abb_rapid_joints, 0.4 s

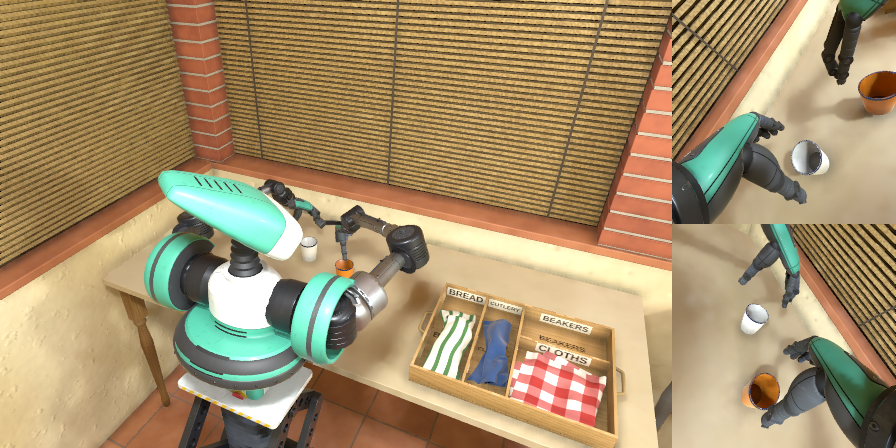R joints 104 20 -111 78 85 -39 30, 604 23 951, 0 2 -100, 82 58 1, 96, tips 15 -9 124, 22 103 125, 4 103 125, -13 104 121, -28 102 104. L joints 81 37 -73 60 86 -55 -16, 677 212 949, 1 0 -100, -82 57 -1, 96, tips 15 9 124, 21 -103 125, 4 -103 125, -13 -104 122, -27 -99 105. Torso joints 275. Base. Camera -627 -545 1915, 76 37 -54, 43 -90 -1
T_ROB_R: MoveAbsJ [104.2,19.9,-111.4,77.7,84.6,-39.2,29.9], vmax, fine, tool0;
T_ROB_R: g_MoveTo 96.0;
T_ROB_R: Set_thumb [14.7,-9.4,123.9];
T_ROB_R: Set_index [21.5,102.7,125.3];
T_ROB_R: Set_middle [3.8,103.1,125.1];
T_ROB_R: Set_ring [-12.6,103.8,121.3];
T_ROB_R: Set_little [-27.8,102.1,103.5];
T_ROB_L: MoveAbsJ [81.0,37.0,-72.7,59.8,85.7,-55.3,-16.5], vmax, fine, tool0;
T_ROB_L: g_MoveTo 96.0;
T_ROB_L: Set_thumb [14.6,9.1,123.9];
T_ROB_L: Set_index [21.1,-103.1,125.1];
T_ROB_L: Set_middle [3.6,-103.3,125.5];
T_ROB_L: Set_ring [-12.6,-103.8,121.5];
T_ROB_L: Set_little [-27.1,-99.3,104.9];
Set_torso [275.4];
Set_base [0.0,0.0,0.0];

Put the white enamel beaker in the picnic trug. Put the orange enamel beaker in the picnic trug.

T_ROB_R: MoveAbsJ [102.1,19.8,-112.2,77.1,82.4,-37.6,31.2], vmax, fine, tool0;
T_ROB_R: g_MoveTo 93.8;
T_ROB_R: Set_thumb [14.7,-7.7,123.9];
T_ROB_R: Set_index [20.5,101.2,125.2];
T_ROB_R: Set_middle [3.8,100.9,125.1];
T_ROB_R: Set_ring [-12.6,101.9,121.3];
T_ROB_R: Set_little [-27.8,101.1,103.5];
T_ROB_L: MoveAbsJ [79.2,35.5,-72.6,57.9,85.6,-53.6,-18.1], vmax, fine, tool0;
T_ROB_L: g_MoveTo 94.7;
T_ROB_L: Set_thumb [14.6,8.1,123.9];
T_ROB_L: Set_index [21.1,-101.2,125.2];
T_ROB_L: Set_middle [3.6,-101.7,125.5];
T_ROB_L: Set_ring [-12.5,-101.5,121.5];
T_ROB_L: Set_little [-28.0,-101.8,103.8];
Set_base [0.0,-0.2,0.0];
